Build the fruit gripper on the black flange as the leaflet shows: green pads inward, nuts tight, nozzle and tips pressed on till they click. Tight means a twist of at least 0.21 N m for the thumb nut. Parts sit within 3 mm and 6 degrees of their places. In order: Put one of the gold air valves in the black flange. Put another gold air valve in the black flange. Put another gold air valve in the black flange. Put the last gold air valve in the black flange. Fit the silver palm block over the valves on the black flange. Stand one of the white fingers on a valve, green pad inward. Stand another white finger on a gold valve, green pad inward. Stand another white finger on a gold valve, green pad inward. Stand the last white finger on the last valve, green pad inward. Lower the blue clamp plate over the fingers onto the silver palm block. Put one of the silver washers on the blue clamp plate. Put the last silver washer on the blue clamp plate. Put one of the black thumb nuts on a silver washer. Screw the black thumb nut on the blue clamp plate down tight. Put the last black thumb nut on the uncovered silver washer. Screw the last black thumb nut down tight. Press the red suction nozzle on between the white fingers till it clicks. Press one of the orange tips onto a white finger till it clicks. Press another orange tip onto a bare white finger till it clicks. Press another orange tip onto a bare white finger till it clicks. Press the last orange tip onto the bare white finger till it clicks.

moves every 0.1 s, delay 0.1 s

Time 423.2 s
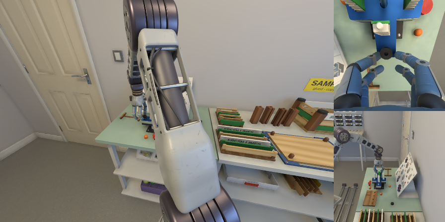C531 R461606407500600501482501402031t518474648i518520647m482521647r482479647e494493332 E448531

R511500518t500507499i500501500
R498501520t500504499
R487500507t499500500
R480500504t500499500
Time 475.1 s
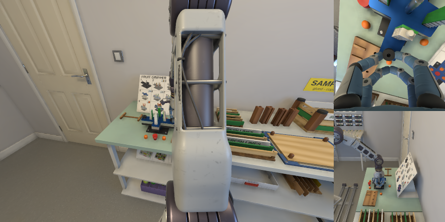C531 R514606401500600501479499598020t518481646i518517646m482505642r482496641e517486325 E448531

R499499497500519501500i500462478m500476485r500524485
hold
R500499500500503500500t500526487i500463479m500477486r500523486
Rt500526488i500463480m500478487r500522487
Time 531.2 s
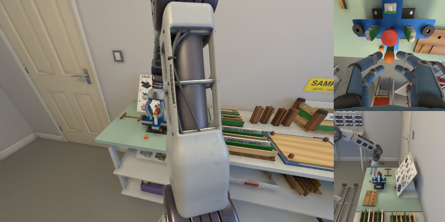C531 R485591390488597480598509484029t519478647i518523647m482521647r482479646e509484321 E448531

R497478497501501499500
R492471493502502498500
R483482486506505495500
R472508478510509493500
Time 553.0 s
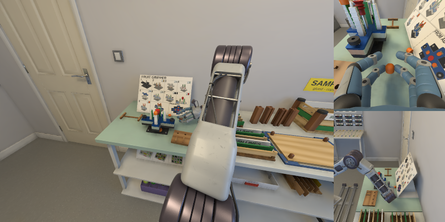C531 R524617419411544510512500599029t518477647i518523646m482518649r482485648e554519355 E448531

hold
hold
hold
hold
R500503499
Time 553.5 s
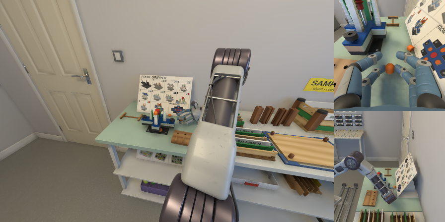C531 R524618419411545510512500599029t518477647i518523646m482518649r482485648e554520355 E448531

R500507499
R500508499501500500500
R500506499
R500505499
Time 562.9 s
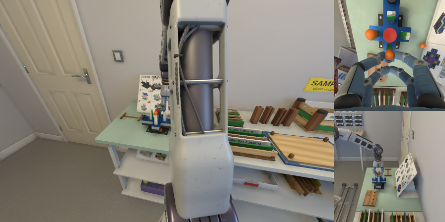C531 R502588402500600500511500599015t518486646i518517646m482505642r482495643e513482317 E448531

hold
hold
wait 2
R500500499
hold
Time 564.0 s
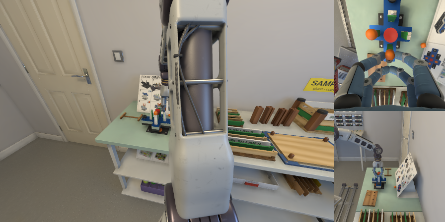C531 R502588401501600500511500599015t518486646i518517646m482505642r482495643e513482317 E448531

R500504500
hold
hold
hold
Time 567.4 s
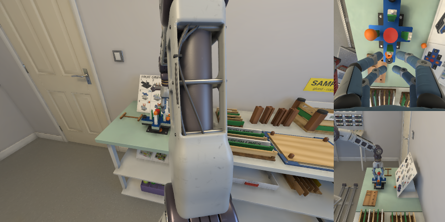C531 R502589401501600500511500599030t518478647i518524646m482517645r482483645e513482318 E448531

Ri500498500m500505501r500495501
Rm500503501
hold
hold
hold
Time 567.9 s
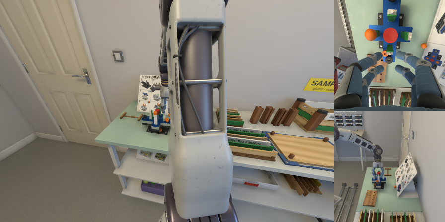C531 R502589401501600500511500599028t518478647i518522646m482522646r482478646e513482318 E448531

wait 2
Rt500499500i500501500m500513501r500486501
Rm500516502r500484502
Rm500515501r500484501
Rm500514500r500485500
Rm500513499r500487499
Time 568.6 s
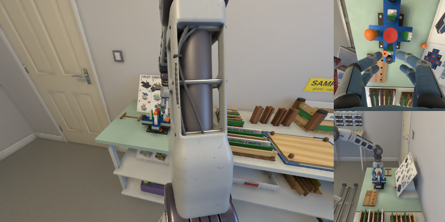C531 R502589401501600500511500599030t518477647i518523646m482537648r482463648e513482318 E448531

Rm500511499r500490499
hold
hold
hold
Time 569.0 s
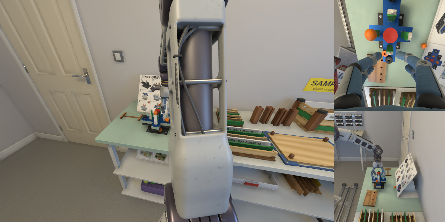C531 R502589401501600500511500599030t518477647i518523646m482548647r482452647e513482318 E448531

R501495499501501501500
R502491498503501504500
R506495494507501510500
R510504491511501516500
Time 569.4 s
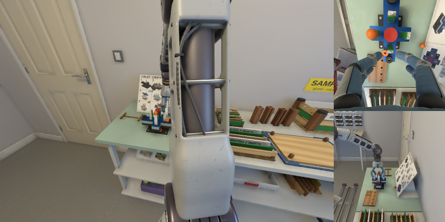C531 R503587400494600505513496599030t518477647i518523646m482549647r482451647e515480314 E448531

R513509488515502520500
R514511488516503523500
R514514488516503522500
R513518490514502520500
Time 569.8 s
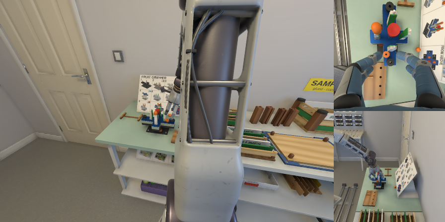C531 R507592396466590525520480596030t518477647i518523646m482549647r482451647e521477305 E448531

R509522493510501513500
R505525498506501507500
R501521500
R500515500
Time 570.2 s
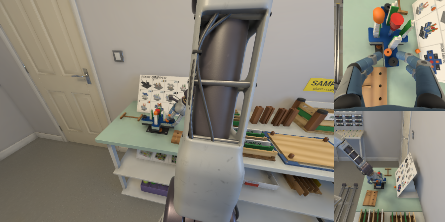C531 R510600395455583534524474594030t518477647i518523646m482549647r482451647e525478308 E448531

hold
R499502500
R500500500
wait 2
R498504502
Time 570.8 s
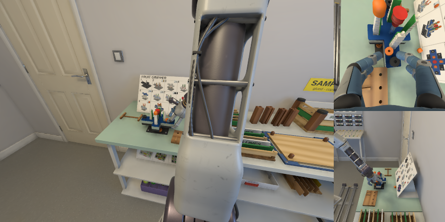C531 R510602395455583534524474594030t518477647i518523646m482549647r482451647e526480311 E448531

R496508503
R495510504
R495509504
R495509504
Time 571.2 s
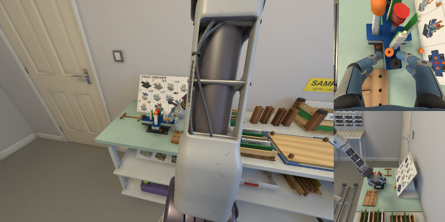C531 R508605396455583534524474594030t518477647i518523646m482549647r482451647e525481315 E448531

R496508503
R498505502501500499500
R499502501
hold
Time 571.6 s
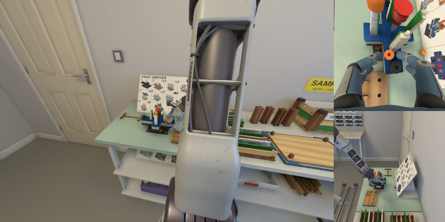C531 R507608397456583535524473593030t518477647i518523646m482549647r482451647e525482317 E448531

hold
Rt500508500i500491500
Ri500492501
Ri500492501
Rt500504500i500491500
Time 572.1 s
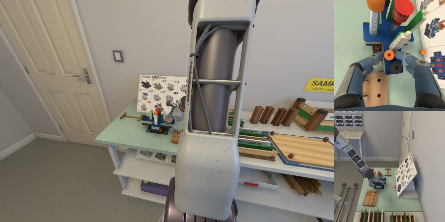C531 R507608397456583535524473593020t518483647i518518647m482549647r482451647e525482317 E448531

Rt500505499i500490499
R500500500t500507499i500489499
Rt500508498i500489498
Rt500509497
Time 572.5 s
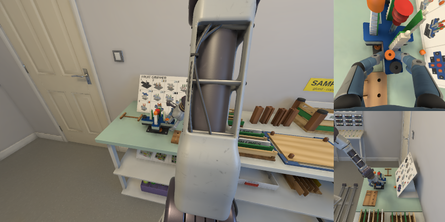C531 R507608397456583535524473593017t518484647i518517649m482549647r482451647e525482317 E448531

Rt500509496
Rt500509495
hold
hold
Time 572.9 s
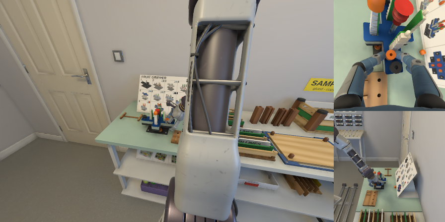C531 R507608397456583535524473593016t518486646i518519651m482549647r482451647e525482317 E448531

R503495498
R507490495
R509486493
R508485493
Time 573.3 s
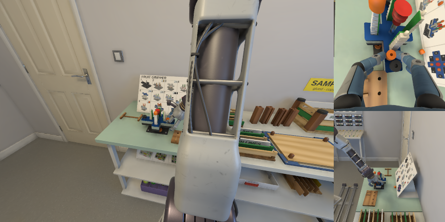C531 R509605396456583535524473593016t518487646i518519651m482549647r482451647e526480313 E448531

R506479494
R505475496498502502500
R505482502490510506500
R506494509482518511500
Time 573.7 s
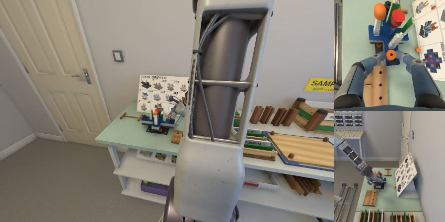C531 R511598394456583535525474593016t518487646i518519651m482549647r482451647e525478307 E448531

R507503512476523513500
R508506512474525513500
R508508513474526512500
R507509513474526511500
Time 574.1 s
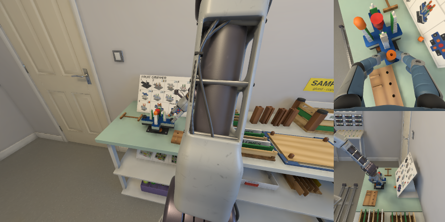C531 R514598398450584522557513581016t518487646i518519651m482549647r482451647e529482317 E448531

R507509513473526510500
R507508513472526510500
R508508513472526508500
R508508513471525507500
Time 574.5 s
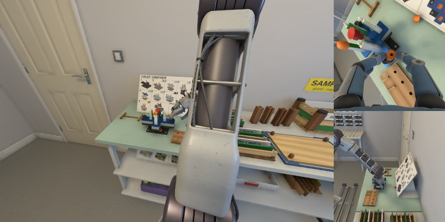C531 R516601403444582509576547544016t518487646i518519651m482549647r482451647e533489329 E448531

R507509512471525506500
R507509513471525505500
R507508513470524503500
R507509513469524503500
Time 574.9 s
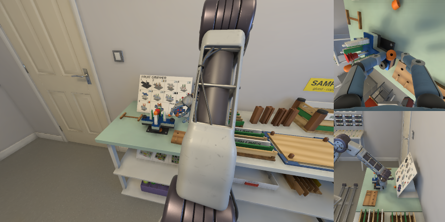C531 R519604408439579496579561493016t518487646i518519651m482549647r482451647e537498340 E448531

R507509512469524502500
R508509513469523500500
R508509513469522499500
R507509513468522498500
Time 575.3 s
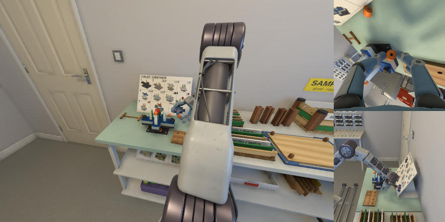C531 R522607412435574484569550448016t518487646i518519651m482549647r482451647e540505348 E448531

R507508512468521498500
R506509512470520497500
R505514509475516497500
R504518507482511497500
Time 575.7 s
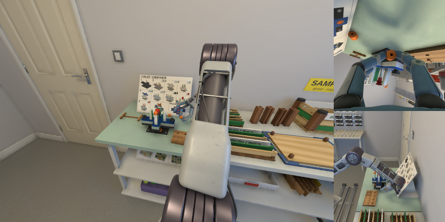C531 R525611417431566472547512413016t518487646i518519651m482549647r482451647e545520359 E448531

R502518504490506499500
R501514501
R500508500
R500503500
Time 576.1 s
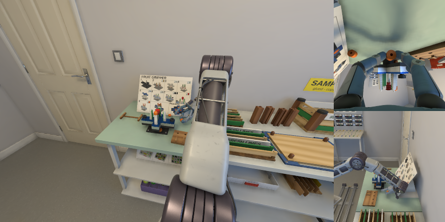C531 R525617419429564469541500409016t518487646i518519651m482549647r482451647e546526362 E448531

hold
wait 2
R499503499
R498506499499500501500
R498507499
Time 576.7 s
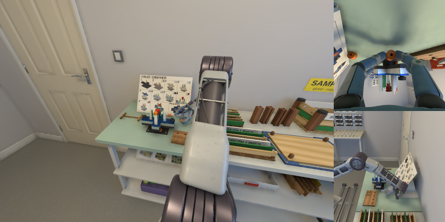C531 R525619418429564469541500409016t518487646i518519651m482549647r482451647e546527363 E448531

R498507499
R499505499
R500504500
hold
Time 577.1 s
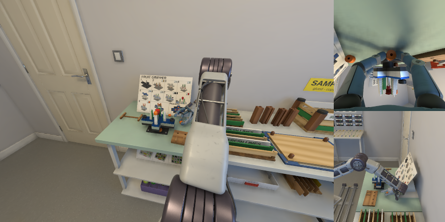C531 R525621418429563468541500409016t518487646i518519651m482549647r482451647e546528364 E448531

R500502500t500498502
R500502500500500500500t500497503
Rt500496503
Rt500502499i500491497r500501500
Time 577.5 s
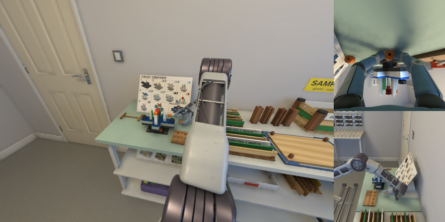C531 R525621418429562468541499409018t518482649i518516650m482549647r482451647e546528364 E448531

Rt500505498m500496500r500504500
Rm500493500r500508500
Rm500490500r500510500
Rm500489500r500511500
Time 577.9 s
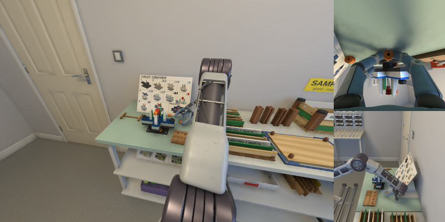C531 R525622418429563468541500409018t518481648i518515649m482545647r482456647e546528364 E448531

Rm500488500r500512500
Rm500488500r500512500
Rm500488500r500512500
Rt500507497i500489496m500498499r500502499
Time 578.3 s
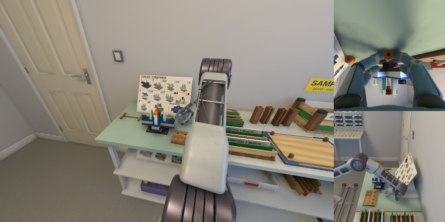C531 R525622418429563468541500409018t518481648i518515649m482531647r482469647e546528364 E448531

Rt500509497i500487495m500499499r500501499
Rt500508497i500488495m500502499r500497499
Rt500506498i500489496m500502500r500497500
Ri500490496m500503500
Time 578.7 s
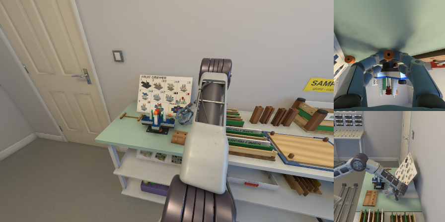C531 R525622418429563468541500409017t518482648i518515649m482529646r482471646e546528364 E448531

R499501500501501496500r500497501
R498501499502502490500t500505499i500491497m500503501
R496500499504504482500m500502500r500498500
R494501498506505476500m500502500
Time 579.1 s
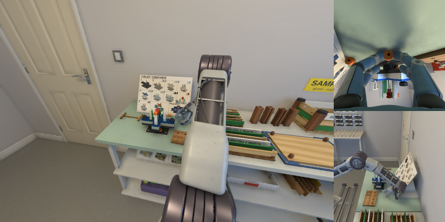C531 R524622418437572472538497407017t518482648i518515649m482532647r482468647e543522361 E448531

R493502497507506472500
R493503497508507469500i500492497r500499500
R493504497509508469500
R494506497509509469500
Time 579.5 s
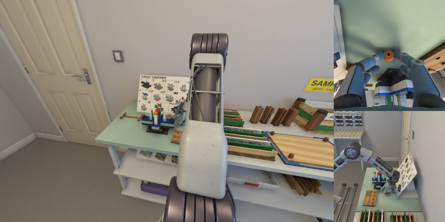C531 R522623417469594487527495404017t517482648i518515649m482533646r482467646e530506351 E448531

R495506497509508473500
R496506498508507477500
R497504499505504485500
R498503500502502493500
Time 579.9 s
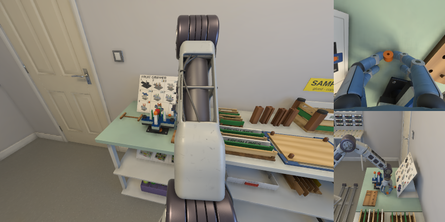C531 R521624417499600500517500401016t518482648i518514648m482533646r482467646e520500345 E448531

Ri500493498
hold
hold
R502499499497497510500
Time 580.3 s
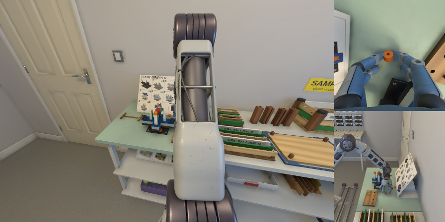C531 R521625417501600500516500401016t518482648i518514648m482533646r482467646e520500345 E448531

R504498499495494519500
R506498500495493525500
R504499501496494524500
R502501501497496516500
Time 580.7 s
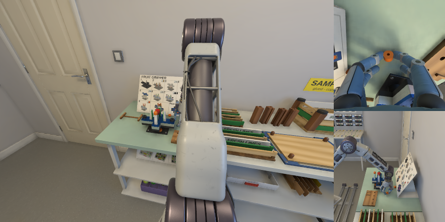C531 R522623417473596493524499403017t518482648i518514648m482533646r482467646e529503348 E448531

R500502501499498507500
hold
hold
Rt500489499i500509500
Rt500485498
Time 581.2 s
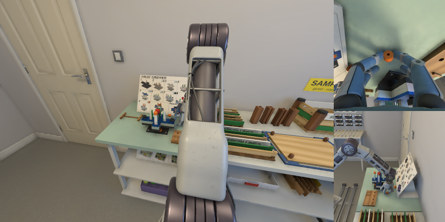C531 R522623417468594491526500403017t518482648i518514648m482533646r482467646e530504349 E448531

Rt500486498i500509499
Rt500484498i500511501
Rt500498500i500514502
Rt500505502i500515503
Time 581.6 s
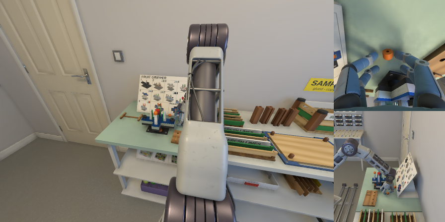C531 R522623417468594491526500403042t518463646i518521646m482533646r482467646e530504349 E448531

Rt500509502i500511503
Ri500506502
R500502499i500500502
Rt500501500i500495502
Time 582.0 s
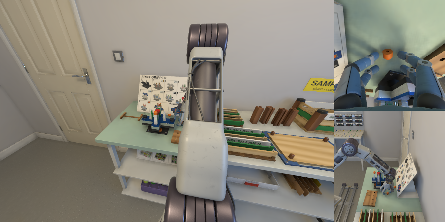C531 R522623417468594491526500403039t518471648i518526647m482533646r482467646e530504349 E448531

Ri500493502
Ri500493502
R499503500500500500500t500504499i500500498m500499500r500501500
R498504501503500492500t500505499m500495500r500505500
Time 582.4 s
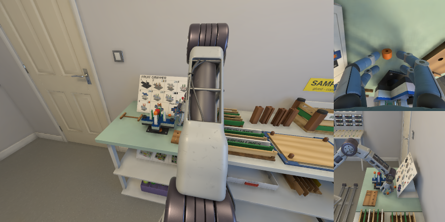C531 R522623417468594491526499403036t518472648i518523649m482533646r482467646e530504349 E448531

R496504501505500483500m500492500
R495503501506499477500m500496500
R496503501506499478500m500496500r500505500
R498501501505500486500m500496500
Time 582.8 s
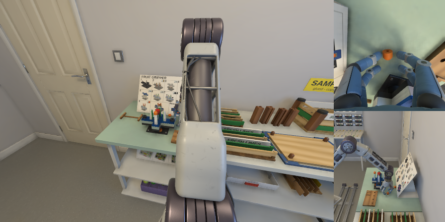C531 R521624417492600497526499404031t518476647i518524647m482528646r482472646e521500346 E448531

R499500501502500494500i500499500m500499500r500501500
Rt500504499i500494498m500496499r500504499
Rt501500500i500500499m500498500r500502500
Rt500499500i500501500
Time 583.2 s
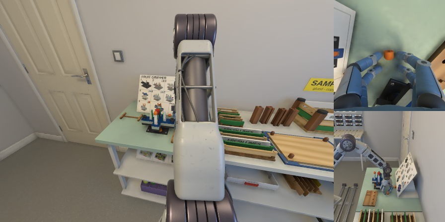C531 R521624417500600500526500404029t518477646i518522647m482525646r482475646e520500345 E448531

R500500500
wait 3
R500501500
hold
hold
